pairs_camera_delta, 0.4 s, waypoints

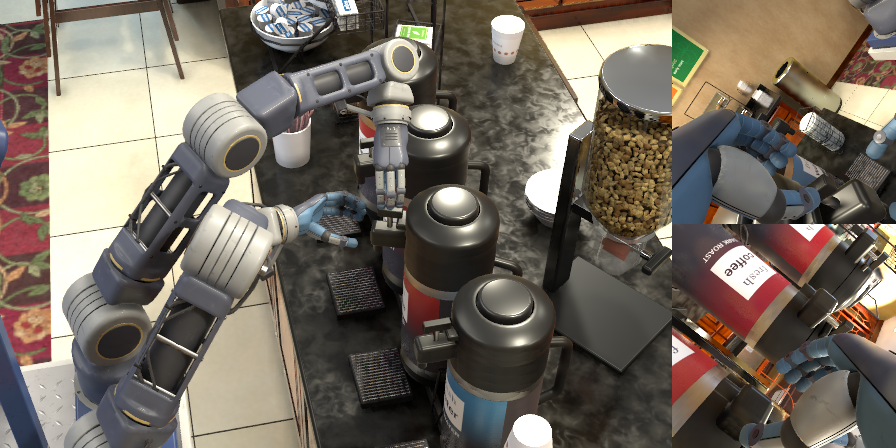R 31 7 1794, 95 30 4, 18 -69 70, 53, tips 13 7 104, 18 72 105, 3 72 105, -10 73 102. L 79 -46 1729, 2 86 51, 1 -51 86, 32, tips 13 -17 104, 18 -62 105, 3 -62 105, -10 -62 102. Camera 1614, -2 -72 -70

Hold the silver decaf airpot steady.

R: position x=+31 y=+9 z=+1 rotation rx=+0.2 ry=-0.2 rz=+0.1 grip=-11 thumb thumb_x=+0 thumb_y=+6 thumb_z=+0 index index_x=+0 index_y=-5 index_z=+0 middle middle_x=+0 middle_y=-5 middle_z=+0 ring ring_x=+0 ring_y=-10 ring_z=+0 | L: position x=+0 y=+6 z=+6 grip=-1 thumb thumb_x=+0 thumb_y=+1 thumb_z=+0 index index_x=+0 index_y=+0 index_z=+0 middle middle_x=+0 middle_y=+0 middle_z=-1 ring ring_x=+0 ring_y=+1 ring_z=+0
